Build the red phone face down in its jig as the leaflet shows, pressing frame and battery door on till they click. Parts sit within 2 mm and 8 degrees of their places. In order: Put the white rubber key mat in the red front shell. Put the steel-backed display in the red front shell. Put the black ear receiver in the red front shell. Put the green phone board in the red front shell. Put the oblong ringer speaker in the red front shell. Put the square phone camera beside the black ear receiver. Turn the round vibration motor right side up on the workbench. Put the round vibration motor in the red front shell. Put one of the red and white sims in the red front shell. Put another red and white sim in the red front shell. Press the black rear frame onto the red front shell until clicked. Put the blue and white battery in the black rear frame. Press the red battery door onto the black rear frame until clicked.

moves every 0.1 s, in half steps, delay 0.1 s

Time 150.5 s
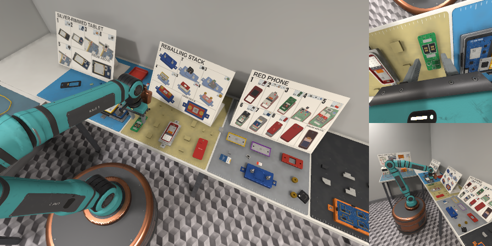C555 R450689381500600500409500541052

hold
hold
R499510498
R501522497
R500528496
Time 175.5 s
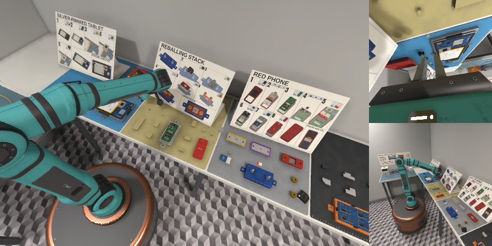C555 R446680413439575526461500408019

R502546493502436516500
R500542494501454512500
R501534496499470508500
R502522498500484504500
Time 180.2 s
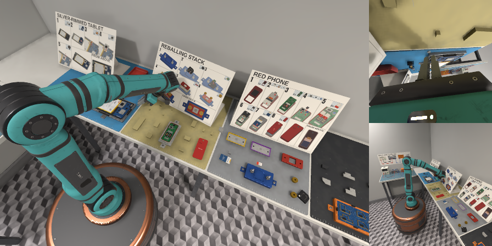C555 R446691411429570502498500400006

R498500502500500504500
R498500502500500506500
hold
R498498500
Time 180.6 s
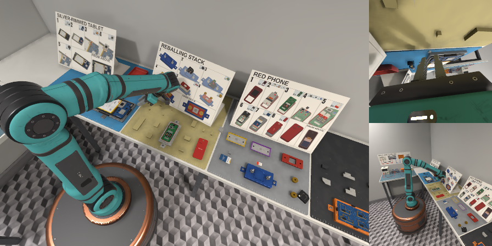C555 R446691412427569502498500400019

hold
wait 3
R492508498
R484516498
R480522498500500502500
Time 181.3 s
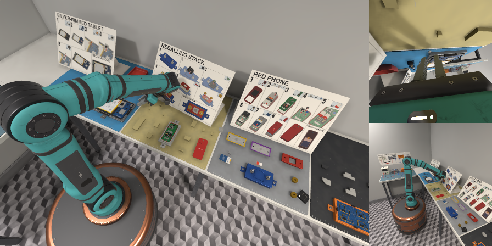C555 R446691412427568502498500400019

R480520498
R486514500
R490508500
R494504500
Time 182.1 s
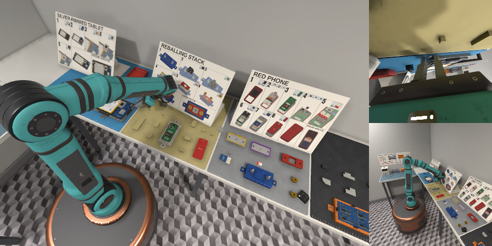C555 R443695412426567502498500400019

hold
R500498498
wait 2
R502494498
R504488498
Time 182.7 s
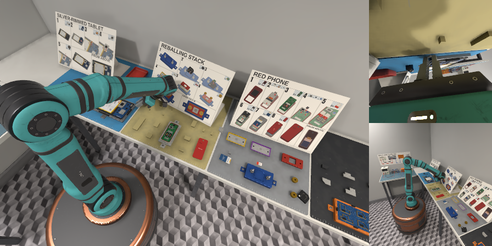C555 R443695412426567502498500400009

R508478500
R512470498
R516466494500500488500
R520464486499500474500
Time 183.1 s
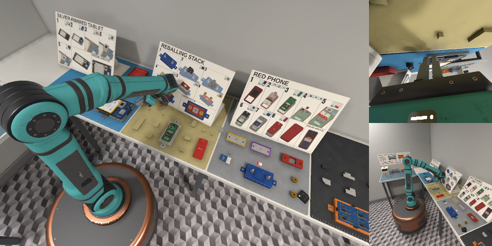C555 R444692412426567501498500400009

R527470475501500454500
R535476467500500436500
R545486463498500418500
R551492459498500406500
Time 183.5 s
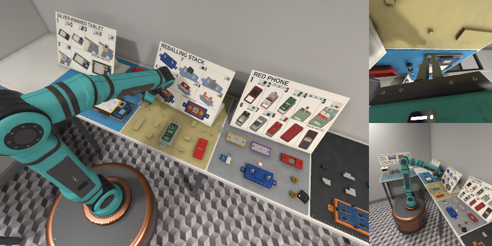C555 R449688408445584501498500400009

R555494459498500398500
R559496459500500396500
R561496457499498396500
R559496458499498398500
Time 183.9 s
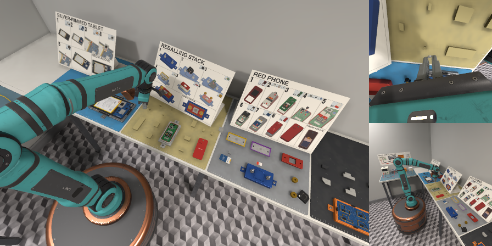C555 R457688402495600499497499400009

R553498461500498410500
R545502467500498422500
R535510473501498442500
R524514479501498460500
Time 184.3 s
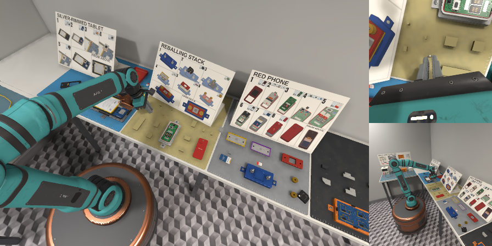C555 R466689395541591498498499400009

R514512488
hold
hold
hold
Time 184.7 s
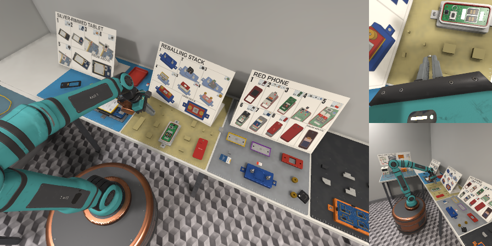C555 R468691394553585499498500400009

hold
R498508496
R498518496
R498524496
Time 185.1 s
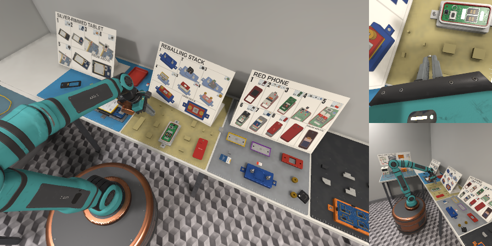C555 R468691393553585499498500400009

R500522498
R500516498
R500512498
hold
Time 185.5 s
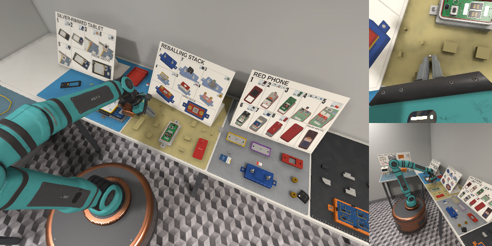C555 R468695393553585499498500400009

R498504498500502500510
hold
hold
hold
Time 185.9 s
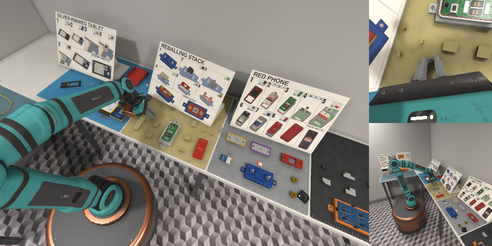C555 R468696393553585499498500400019

hold
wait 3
R496486500
R494474500
R494468498502504508500
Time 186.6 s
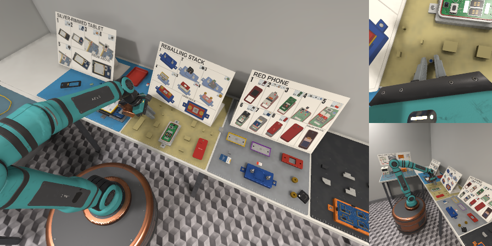C555 R468696393553585498497500400019

R494468496502508518500
R496472496503514532500
R496474496504520542500
R498478496505524552500
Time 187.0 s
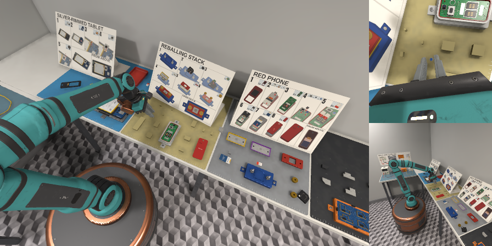C555 R467691393546589498494500400019

R500482496509526557500
R504492498511526555500
R504504499512522549500
R504512499509518537500
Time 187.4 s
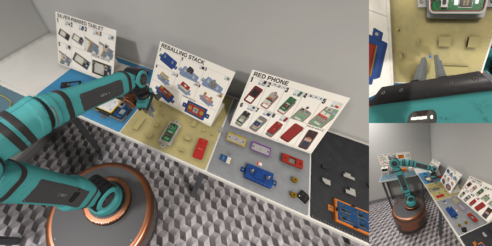C555 R467689393518598497480500402019

R504514499506512525500
hold
hold
hold
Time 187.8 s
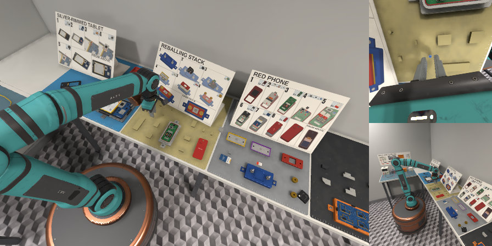C555 R468691393501600500473500404019

hold
hold
R499512498
R500524500
R502530499
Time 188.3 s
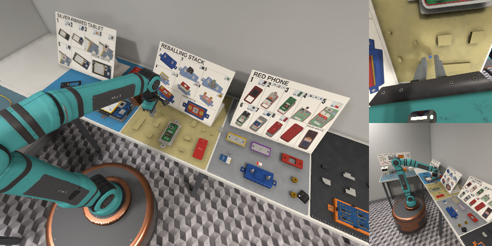C555 R468691393500600500472500404019

R502526499
R502520499
R500514500
hold
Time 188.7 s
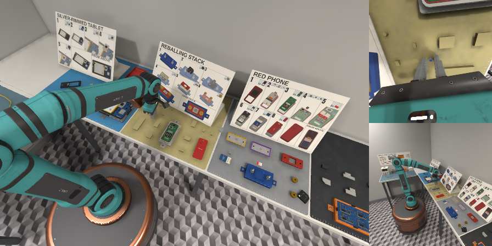C555 R468696393500600500472500404019

hold
R499500498
R499500498501500502489
hold
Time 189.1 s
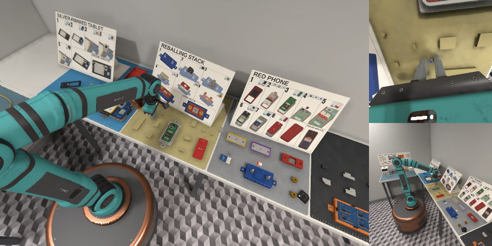C555 R468697393501600500472500404019

hold
hold
hold
R498498499499500498497
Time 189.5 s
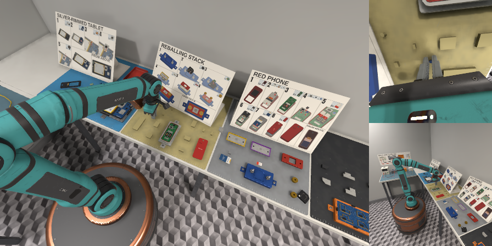C555 R468697393500600500472500404009

R498498499499500498506
hold
hold
hold
hold
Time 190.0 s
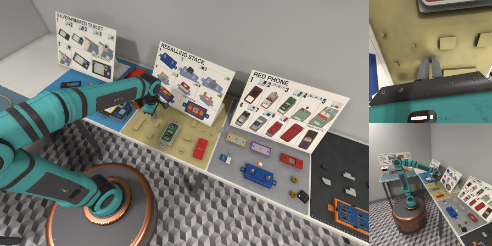C555 R468697393500600500472500404009

hold
R499494498
R499486498
R499476498
R501468498
R514462490500502500500
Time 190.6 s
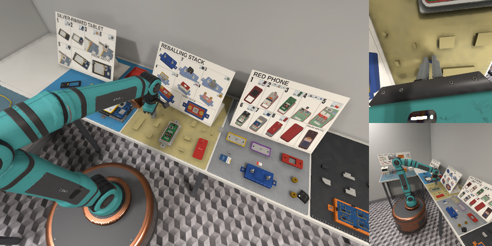C555 R468695393500600500472500404009

R529458477500504500500
R555462459500508500500
R577472442500510500500
R597484428500514500500
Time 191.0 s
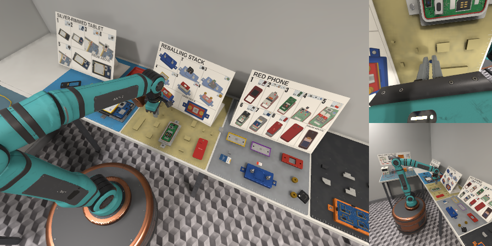C555 R474689389500600500470500405009

R608492419500518500500
R606498421499516498500
R594502431499514498500
R569508447
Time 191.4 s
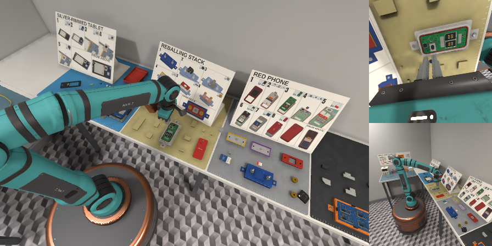C555 R490688378499600501462501407009

R547512463
R527510477
hold
hold
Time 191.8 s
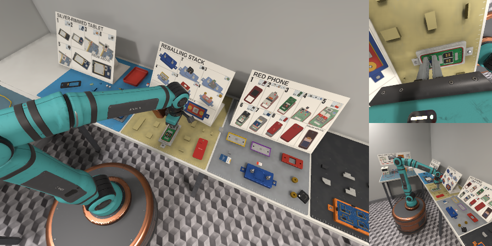C555 R498690372500600500460500409009

hold
hold
R497504499
R497512499
R497514499
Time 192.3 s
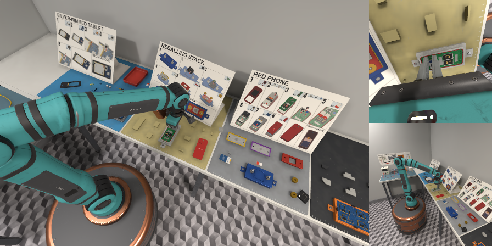C555 R498690371500600500460500409009

R500512500
R500508500
hold
R497502499
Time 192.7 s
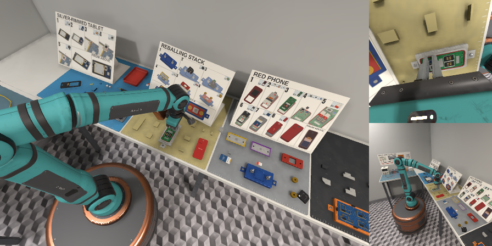C555 R498693372500600500460500409009

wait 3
R499498498500500500510
R499498498500500500505
hold
hold
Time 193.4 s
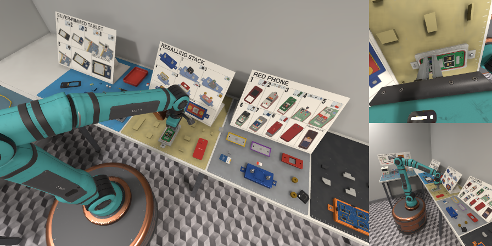C555 R498693371500600500460500409009

hold
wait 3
R500486500
R496474502
R480468513500502500500
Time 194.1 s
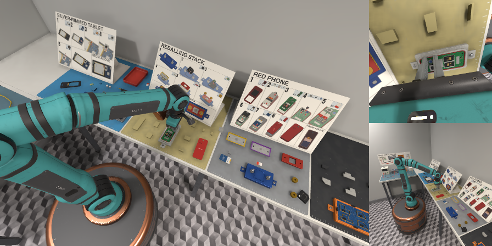C555 R498693371500600500460500409014

R458472529501506502508
R429480551503518507500
R404486570508534512500
R381490589513554518500
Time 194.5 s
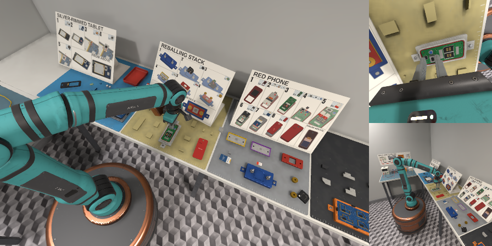C555 R493689375499600501456500410022

R367494602520570523500
R359496610526582526500
R360496613531590526500
R364494613535596524500
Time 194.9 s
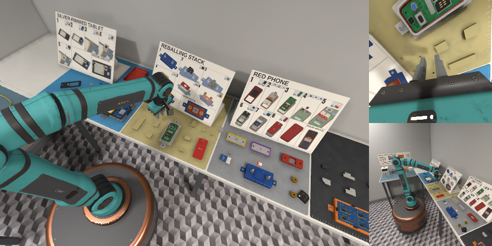C555 R474688391491599511429501429022

R371494610540596521500
R383494608542594515500
R396494604541590511500
R420492602538582506500
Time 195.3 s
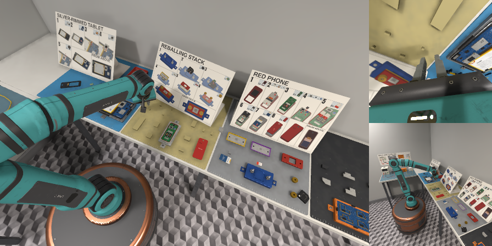C555 R454688408493594534404502473022

R447492603534572503500
R469492603532566499500
R489494605530560496500
R509492606527556494500
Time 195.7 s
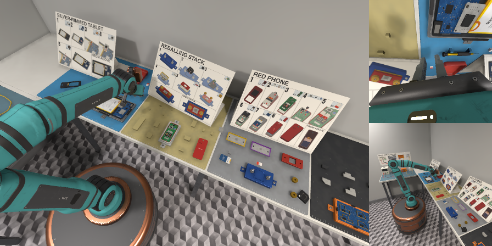C555 R444687424509587549401501516022

R525492607527554493500
R537494604523548492500
R542496600520542492500
R539500588516534492500
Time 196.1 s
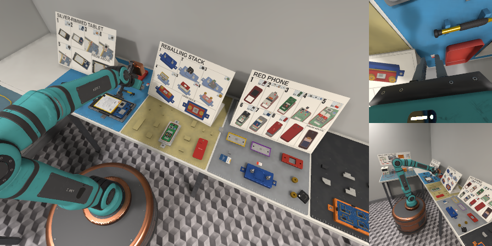C555 R447686441528579555411501545022

R536504574514528492500
R529508557508518495500
R523512545
R517512530
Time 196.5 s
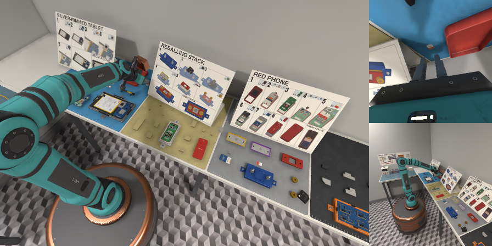C555 R453687454540574554419500559022

R509514518502502499500
R504508509
hold
hold
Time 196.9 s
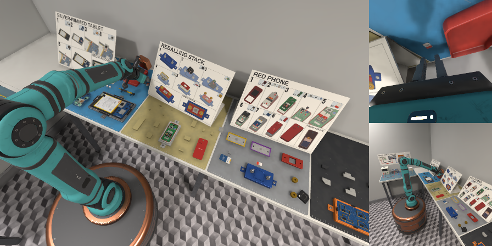C555 R455690458541573554420500560022

hold
hold
R501508502500500500484
R504518505
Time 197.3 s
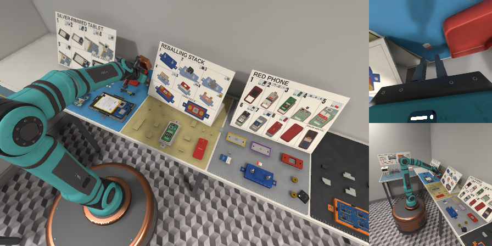C555 R455690458541573554420500560021

R505524506
R506524505
R505518504
R504514502
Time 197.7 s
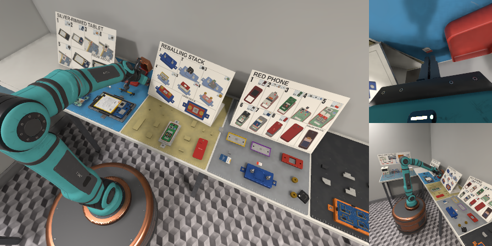C555 R456694459541573554420500560002

R501510502
R500506500
R498504497
R497500492500498500500
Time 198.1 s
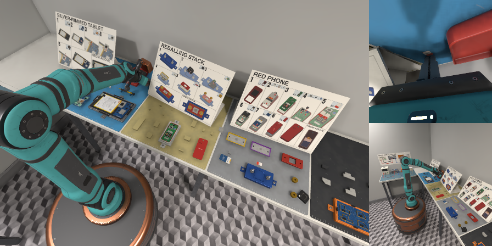C555 R456696460541573554420500560002

R492500489500488500500
R487500482500478500500
R482500479498468501500
R480500478498462501500
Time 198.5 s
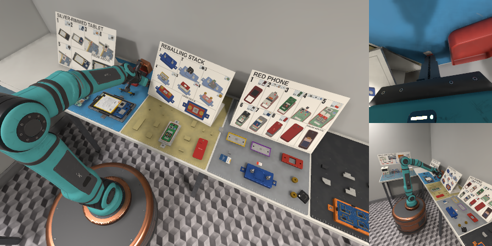C555 R455696458538573557416500555002

R480502475497460502500
R482502476495460503500
R486502476493460503500
R486502471487460505500
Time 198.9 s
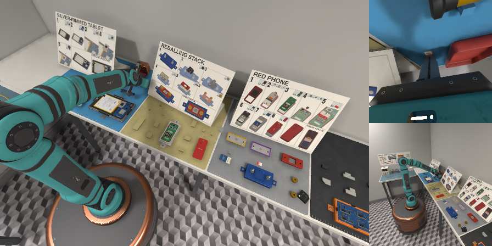C555 R452696455525574563407501536002

R485502469481460507500
R483502465475462506500
R485502463470466505500
R488502459469476506500
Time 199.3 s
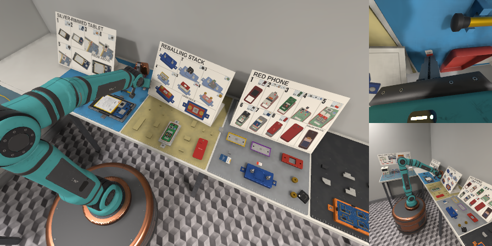C555 R450696451510580559401501516002

R492502455468486504500
R495504454472494503500
R498504456478500502500
R499504456486506501500
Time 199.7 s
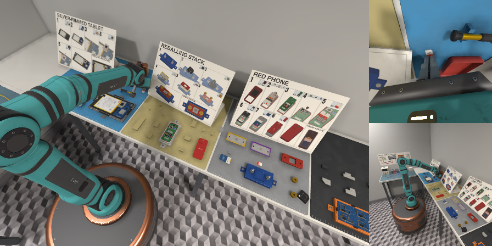C555 R449696444504588547400500508002

R499502458492514501500
R498502458494520501500
R498502460494524501500
R499502464494526501500
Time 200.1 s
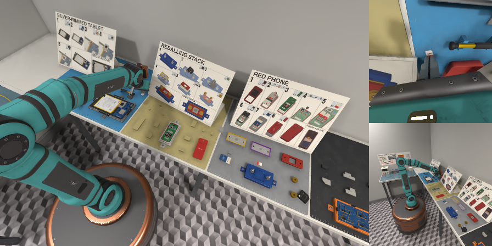C555 R448696438506591542401500515002

R499502470494524501500
R500502478494520501500
R498502484496514501500
hold
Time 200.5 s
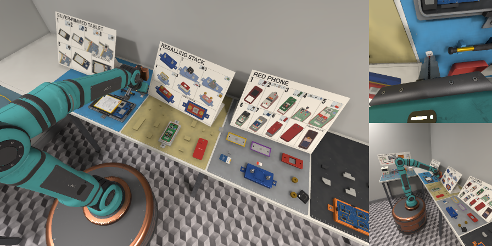C555 R448696434511592538404500527002

R498502492
hold
hold
R499502498
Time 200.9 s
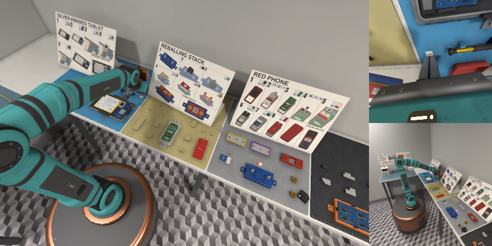C555 R448696433512592538404500529002

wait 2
R499502496498502501500
R498502494498506501500
R499502490498510501500
R498502488498512501500
R497502486498512501500
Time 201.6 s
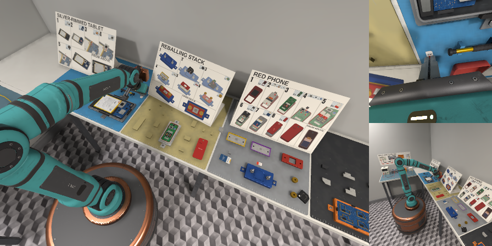C555 R448696432512592537405500531002

R497502486498512501500
R498502488498510501500
R498502490498508501500
hold
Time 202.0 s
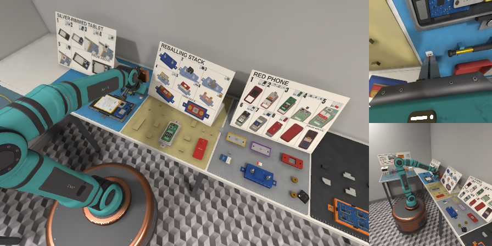C555 R448696430514592535407500537002

hold
R500498500
R501494502
R501488502
